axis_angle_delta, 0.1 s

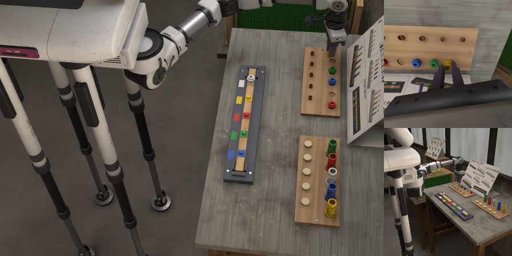R 800 288 952, -1 1 -100, -27 96 1, 18. Base. Camera 683 -1177 2352, -16 60 -78, 98 17 -7

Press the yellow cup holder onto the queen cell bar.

position: -3.4 -3.0 2.0; rotation: -0.81 0.58 0.00 0.3; gripper: 0.9
